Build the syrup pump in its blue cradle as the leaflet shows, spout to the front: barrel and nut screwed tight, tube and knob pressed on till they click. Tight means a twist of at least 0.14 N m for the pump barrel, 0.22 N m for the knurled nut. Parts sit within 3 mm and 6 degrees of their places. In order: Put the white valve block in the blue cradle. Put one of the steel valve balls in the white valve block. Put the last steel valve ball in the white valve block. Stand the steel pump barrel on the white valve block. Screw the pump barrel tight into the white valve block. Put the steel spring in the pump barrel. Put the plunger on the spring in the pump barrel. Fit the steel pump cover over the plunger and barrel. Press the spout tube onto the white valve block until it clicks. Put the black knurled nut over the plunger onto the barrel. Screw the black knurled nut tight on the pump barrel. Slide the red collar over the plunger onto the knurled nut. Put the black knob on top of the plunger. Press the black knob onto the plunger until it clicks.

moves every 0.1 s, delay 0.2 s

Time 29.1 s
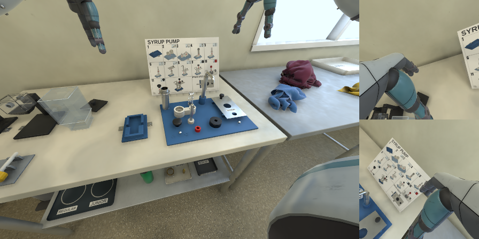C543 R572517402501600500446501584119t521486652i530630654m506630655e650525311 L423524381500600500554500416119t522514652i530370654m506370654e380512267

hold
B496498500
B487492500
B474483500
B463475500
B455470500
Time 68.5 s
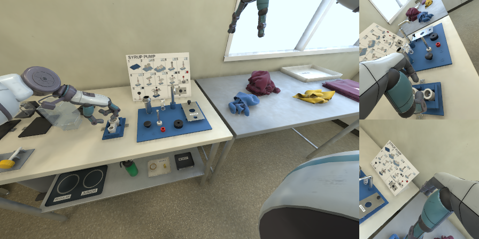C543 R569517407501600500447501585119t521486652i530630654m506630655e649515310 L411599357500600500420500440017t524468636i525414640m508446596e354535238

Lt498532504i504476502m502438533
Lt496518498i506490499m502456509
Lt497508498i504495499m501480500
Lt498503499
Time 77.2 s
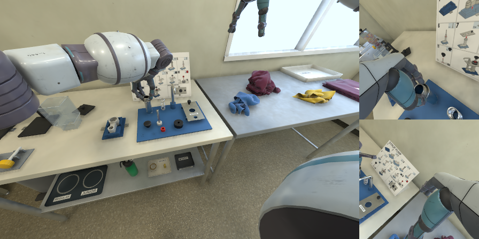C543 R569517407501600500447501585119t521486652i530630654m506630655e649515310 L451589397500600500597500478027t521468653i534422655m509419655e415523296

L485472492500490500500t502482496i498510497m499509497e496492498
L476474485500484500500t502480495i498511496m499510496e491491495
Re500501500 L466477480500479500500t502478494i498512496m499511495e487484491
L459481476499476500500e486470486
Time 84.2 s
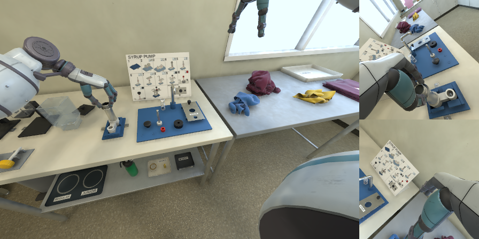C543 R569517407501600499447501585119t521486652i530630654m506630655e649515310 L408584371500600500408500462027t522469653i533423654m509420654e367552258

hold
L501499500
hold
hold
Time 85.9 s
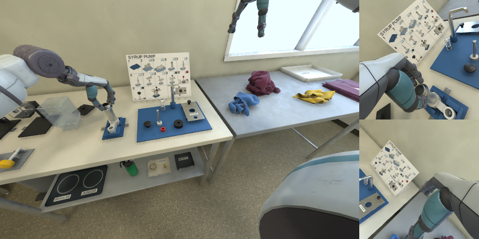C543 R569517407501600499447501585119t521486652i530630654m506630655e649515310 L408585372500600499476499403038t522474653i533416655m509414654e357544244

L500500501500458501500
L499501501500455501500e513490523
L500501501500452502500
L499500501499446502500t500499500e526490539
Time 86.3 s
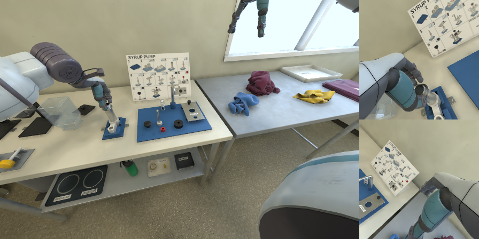C543 R569517407501600500447501585119t521486652i530630654m506630655e649515310 L408585372502600500542499409038t521472653i533414655m509413654e360537248

L499500500499441501500
L500499500499439501500t500498500e539496549
L501501500498439502500t501498500e544479549
L500500500497440502500e548454545
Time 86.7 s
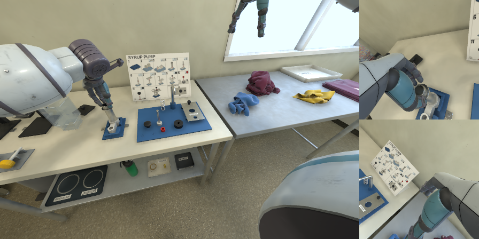C543 R569517407501600500447501585119t521486652i530630654m506630655e649515310 L407585372502600501591498459038t521472653i533413655m509413654e368536260

L499499499498439502500e550446540
Re500499500 L499497498498439501500t500501500e554451535
L500497498498445501500e549463528
L500496500499462501500e535478519
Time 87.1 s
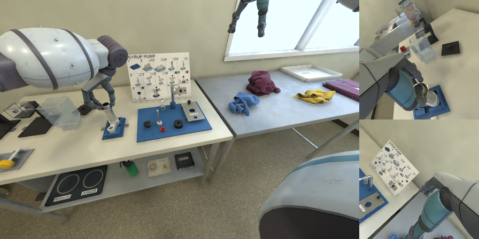C543 R569517407501600499447501585119t521486652i530630654m506630655e649515310 L407585371501600501585499553037t522470653i533413655m509413654e391517281

L500498500499476500500e521491512
L500500500499483500500
L500499500499484500500e512501508
L500501499499484500500e511499506
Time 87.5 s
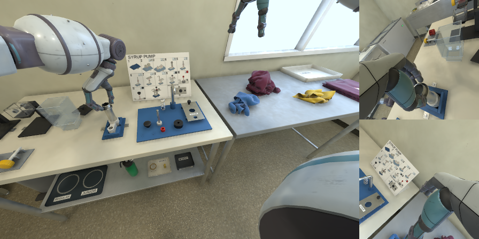C543 R569517407501600500447501585119t521486652i530630654m506630655e649515310 L407584371500600501554499584038t522471653i533413655m509413654e402512286

L500500500500484500500e511495505
L501501500500485500500e520483506
L500499500500490500500
Le509491503
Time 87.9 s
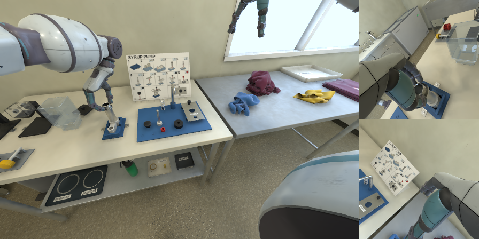C543 R569517407501600500447501585119t521486652i530630654m506630655e649515310 L407585371500600500536500593038t522471653i533413655m509413654e405511288

hold
hold
hold
hold
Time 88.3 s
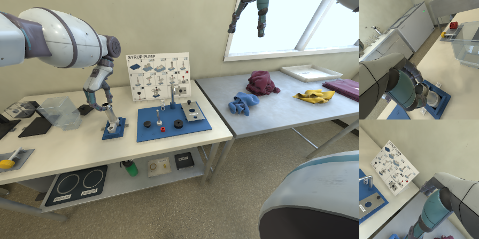C543 R569517407501600500447501585119t521486652i530630654m506630655e649515310 L407584371499600500530500595038t522471653i533413655m509413655e410506290

L501500500500501500500t500496500i500504500m500504500
L500500500500503500500t500495500i500505500m500505500
L500500500500507500500t500495500i500505500m500505500
L500500500500515500500t500499500i500505500m500502500
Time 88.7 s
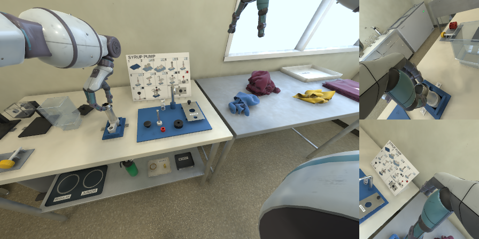C543 R569517407501600500447501585119t521486652i530630654m506630655e649515310 L407585371499600500531500595034t522470653i533415655m509415655e410506289

L500500500500532500500t500501500i500505500m500500499e494479489
L499501500500549500500t500497499i500501499m500502499
L499500500500556500500t500491498i500502499m500504499e482466475
L500500500500557500500t500485497i500503499m500507499e471474469
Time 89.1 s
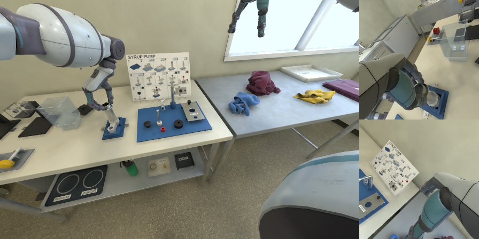C543 R569517407501600499447501585119t521486652i530630654m506630655e649515310 L407585371500600500561500579030t522469654i533420655m509417654e409502287

L500500500501558499500t500484496i499505499m500507498e451497464
L500500501501559499500m500508498
L499500500501559499500i499506498m500509497
L501500500501560499500e455497454
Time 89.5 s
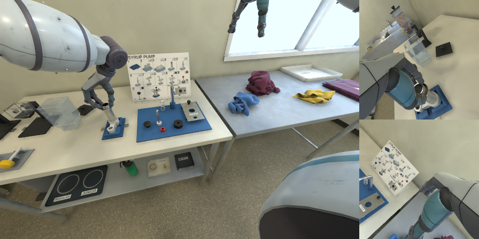C543 R569517407501600500447501585119t521486652i530630654m506630655e649515310 L407585372500600499600500508027t523466653i534420654m509417655e396494276

L501500500501559499500e456503453
L501500500501557498500e459509455
L500500499501551498500
L499500500501544498500e472515469
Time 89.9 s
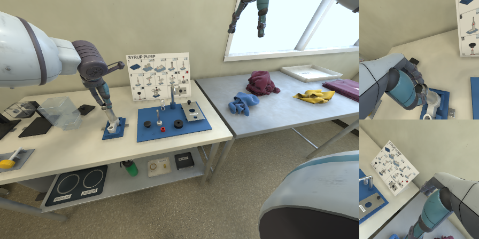C543 R569517407501600500447501585119t521486652i530630654m506630655e649515310 L408585372499600499571500430027t523466653i534421654m509417655e378494259

L499500500501539498500
L499500500501536498500
L500500500501533498500e484522486
L500500501500532498500
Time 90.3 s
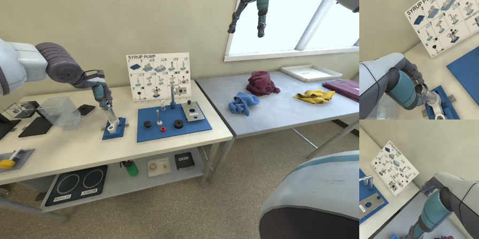C543 R569517407501600500447501585119t521486652i530630654m506630655e649515310 L408585372499600499516500401027t523466653i534421654m509418655e366499246

L500499501500532499500e488535497
Re500500500 L500499501500532499500e487554500
L499499500500533498500e490566505
L499499500500534498500e497566510
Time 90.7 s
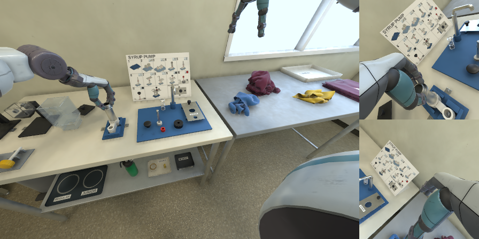C543 R569517407501600500447501585119t521486652i530630654m506630655e649515310 L409585372499600500469500405027t523466653i534421654m509418655e360510243

L499499500500536499500e507564521
L500499500499542499500e519564532
L501499500499544499500e528554539
L501499500499530499500
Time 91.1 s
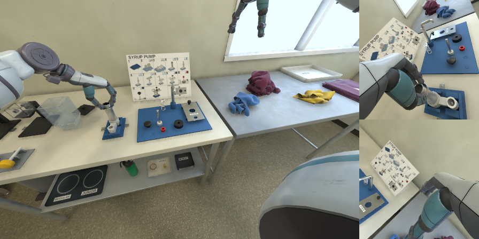C543 R569517407501600500447501585119t521486652i530630654m506630655e649515310 L408585371499600500421500439027t523466653i534421654m509417655e361543251

L501499500499512500500
Lt498486497
Lt498488497i499504499m499508497
Lt498490498i500502500m500507498
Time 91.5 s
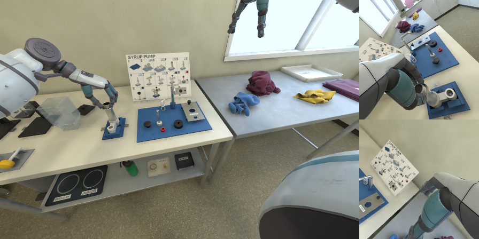C543 R569517407501600499447501585119t521486652i530630654m506630655e649515310 L408585371500600500408500462027t523466653i534421654m509417655e367550258

L500499500
hold
hold
L500498500
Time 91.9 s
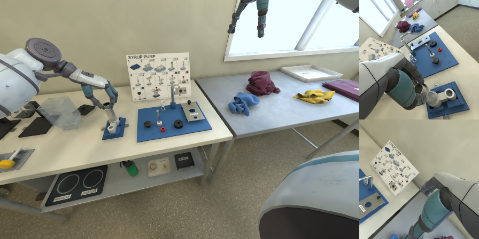C543 R569517407501600499447501585119t521486652i530630654m506630655e649515310 L408585371500600500408500462027t522467653i534421654m509417655e367550258

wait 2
Lt499492498m499506497
L500499500500499500500t500497499i500501499m500502499
L500499499500497500500t500501500i500499500m500499500
L500499499500493500500
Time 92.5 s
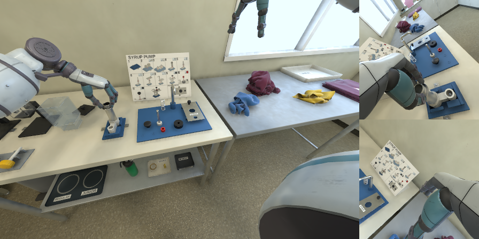C543 R569517407501600499447501585119t521486652i530630654m506630655e649515310 L408585371500600500408500461027t522467653i534421655m509417655e367550258

L500499500500480500500i500499500m500499500e486489481
L500499501500467500500t500501500i500499500m500499500e478467470
L499499500500460500500t500502500i500497500m500497500e478457468
L500500499501461500500t500504500i500496500m500496500
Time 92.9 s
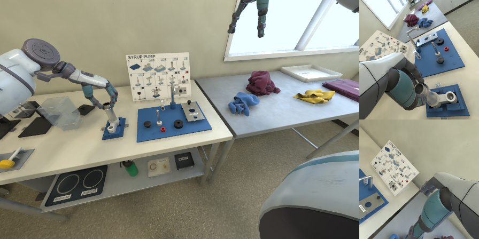C543 R569517407501600499447501585119t521486652i530630654m506630655e649515310 L408585371499600499418499443031t522469653i534419655m509416655e364549254

L500501500501463500500i500496500e490476481
L500501501501464499500i500498500
L500500501501464500500
L500502500501464500500t501499500e500490499
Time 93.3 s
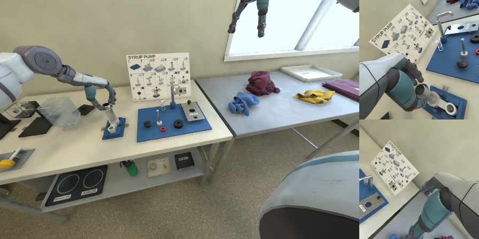C543 R569517407501600500447501585119t521486652i530630654m506630655e649515310 L408585372500600499466499406040t522473654i534414655m509412655e357532243

L500500500500464501500
L500501500500463501500
L500500501500460501500t500499500i500499500e511486517
L499502500500456501500
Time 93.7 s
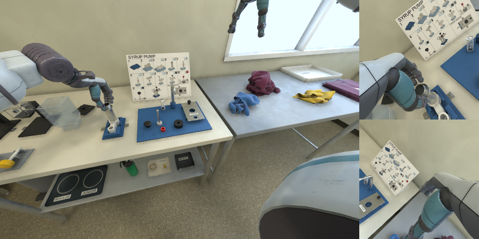C543 R569517407501600499447501585119t521486652i530630654m506630655e649515310 L408584372501600499511499401039t522473654i534414655m509411655e357529243

L500499501500451501500
L500501500499445501500e529493542
L499501501499441502500e537493549
L499501501498439502500t500499500m500501500e543490551
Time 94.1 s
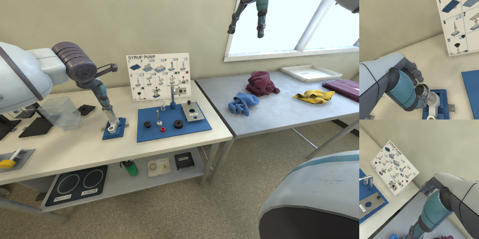C543 R569517407501600500447501585119t521486652i530630654m506630655e649515310 L408585372502600501577499436039t522472654i534414655m509411655e366524256

Re500500500 L501501500498439502500e550470548
L500500499498439502500e555460544
L499496499498439502500e558459539
L500498498498440501500t499499500e549485534
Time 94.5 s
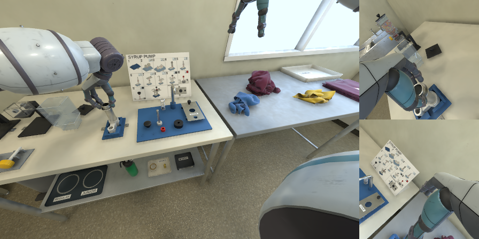C543 R569517407501600499447501585119t521486652i530630654m506630655e649515310 L408585372502600501600498507038t522472654i534414655m509412655e379519270

L500498499498451501500i499500500e537497525
L500501500498467500500m500501499
L500500500499479500500e515504512
L500500499499483500500
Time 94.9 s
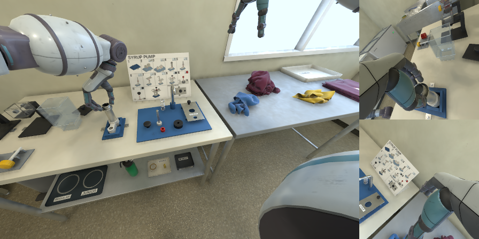C543 R569517407501600499447501585119t521486652i530630654m506630655e649515310 L407585371500600501567499574037t521471654i534413655m509412655e398510284

L501499499500484501500e509503507
L501500499500484500500e510499507
L501501500499484500500e516492507
L500500500499486500500e521483507
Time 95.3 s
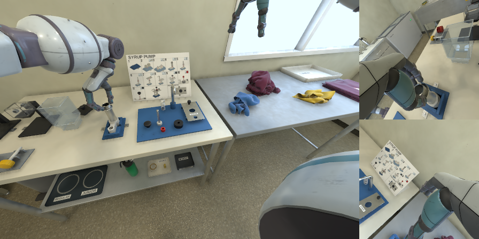C543 R569517407501600500447501585119t521486652i530630654m506630655e649515310 L407584371499600501546500589037t521471654i533413655m509413654e403512287

L499499500500492500500
hold
hold
L499500500500500500500
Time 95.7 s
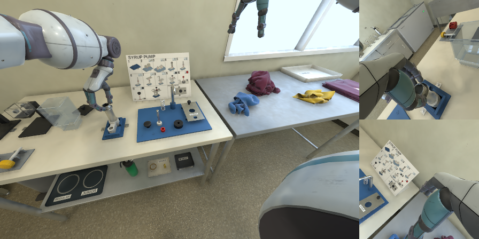C543 R569517407501600499447501585119t521486652i530630654m506630655e649515310 L407585371500600500531500595037t521471654i533413655m509413654e409507289

Lt500497500i500502500m500502500
L501500500500501500500t500494500i500505500m500505500
L501500500500503500500e502496500
L500500500500508500500t500499500i500505500m500505500e501492497
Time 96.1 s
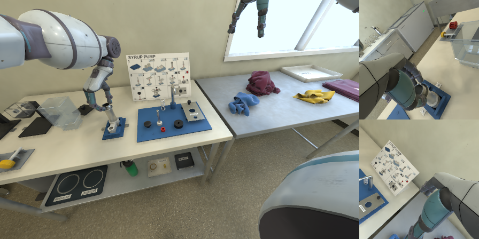C543 R569517407501600500447501585119t521486652i530630654m506630655e649515310 L407585371500600500531500595035t521469654i533414655m509414654e409507289

L500500500500518500500i500505500m500499500
L499500501500536500500i500505500
L499501501500551500500t500494498i500501499m500502499e487469480
L500499500500557500500t500488498i500502499m500506499
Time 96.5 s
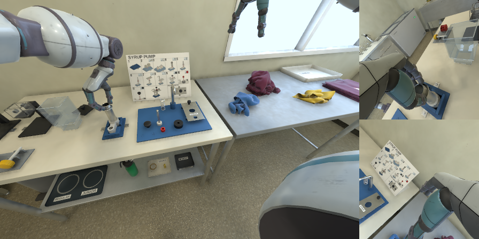C543 R569517407501600499447501585119t521486652i530630654m506630655e649515310 L407585371500600500548500587030t522469654i534420655m509416655e409504288

L501500499500558500500t500484496i499504498m499508498e468476468
L501500500501558499500e450498463
L500500500501559499500t499486496i499505499m499509497
L499500500501559499500
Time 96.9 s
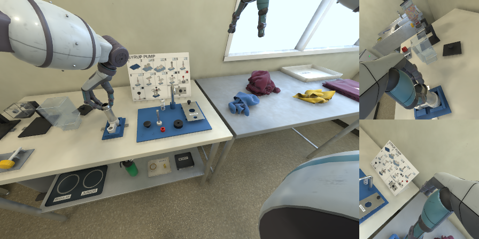C543 R569517407501600499447501585119t521486652i530630654m506630655e649515310 L407585372500600499597500524026t523465653i533422654m509416655e400494279

L501500500501560499500e456499455
L501500500501559499500t498487497e457503453
L501500499501556499500
L499500499501549498500e466514462
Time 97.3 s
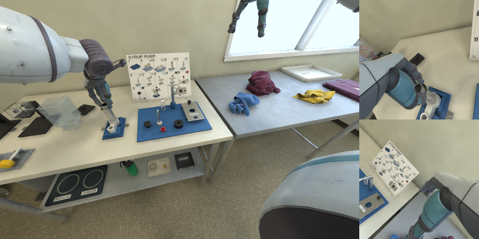C543 R569517407501600500447501585119t521486652i530630654m506630655e649515310 L408585372499600499582500442025t523465653i533422654m508416655e381494262

L499500500501543498500
L499500501501539498500e478517476
L500500501501536498500
L499500500501533498500
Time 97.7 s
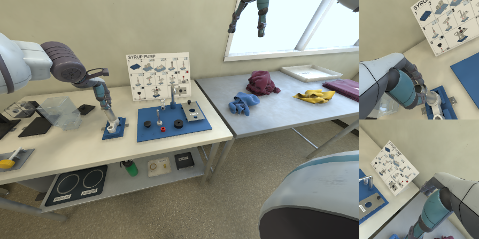C543 R569517407501600500447501585119t521486652i530630654m506630655e649515310 L408585372499600499526499403025t523465653i533423654m508416655e368498248

L499500500501532498500e487526492
L500499501500532499500e488537497
L500499501500532499500e487557502
L500500501500533498500e491566505
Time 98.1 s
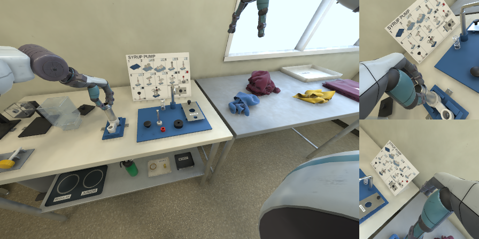C543 R569517407501600500447501585119t521486652i530630654m506630655e649515310 L408585372499600500478500402026t523465653i533423654m508416655e361507243

L499499500500534498500t497487497m500510497e499565512
L500499500500538499500e509565522
L500499500500543500500e521565534
L500499500499542499500e528549539
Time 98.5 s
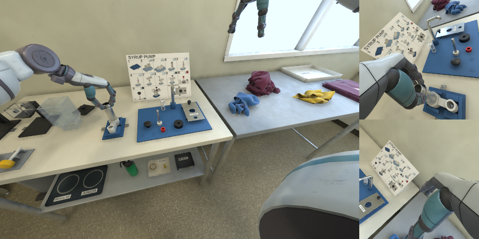C543 R569517407501600500447501585119t521486652i530630654m506630655e649515310 L408585371499600500435500424026t522465653i533423654m508416655e358531245

L500500500499527499500
hold
hold
Lt499488497i500502499m500509496
